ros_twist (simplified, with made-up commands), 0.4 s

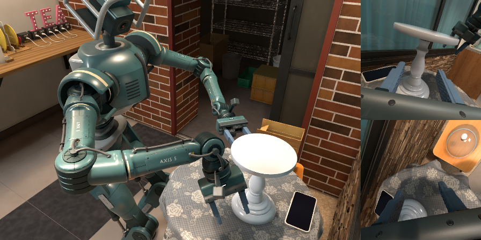R 530 -366 939, 37 -10 -93, -85 -44 -29, 66. L 523 -37 940, 50 -87 -4, -87 -50 1, 60. Base. Camera 542 -892 1562, -23 81 -54, 96 27 -1

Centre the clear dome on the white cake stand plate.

right_twist: {linear: {x: -0.050, y: -0.109, z: -0.186}, angular: {x: -0.33, y: -0.27, z: 0.34}}
right_gripper: {position: 0.066}
left_twist: {linear: {x: 0.000, y: 0.000, z: 0.000}, angular: {x: 0.00, y: 0.00, z: 0.00}}
left_gripper: {position: 0.060}
cmd_vel: {linear: {x: 0.000, y: 0.000}, angular: {z: 0.000}}
